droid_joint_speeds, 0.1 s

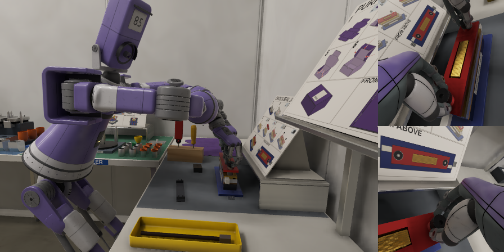R joints 118 18 -96 91 56 -101 118, 574 -57 114, 1 1 -100, 71 -71 0, 21, tips 17 29 124, 24 64 125, 6 65 126, -10 43 55. L joints 131 47 -116 94 103 -37 -9, 575 144 114, 0 1 -100, -64 77 1, 20, tips 15 -29 124, 24 -65 125, 5 -64 125, -10 -43 56. Torso joints 393. Base. Camera 460 -887 382, -6 99 -16, 100 6 2

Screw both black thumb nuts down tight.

[0.22, -0.48, -0.32, -0.86, 0.82, -0.28, 1.08, 0.94, 0.000, 0.000, 0.000, 0.000, 0.000, 0.000, 0.000, 0.000, 0.000, 0.000, 0.000, 0.000, -0.86, -0.20, 1.29, -0.82, 0.62, -1.26, -2.18, 0.94, 0.000, 0.000, 0.000, 0.000, 0.000, 0.000, 0.000, 0.000, 0.000, 0.000, 0.000, 0.000, -0.001, 0.000, 0.000, 0.00]
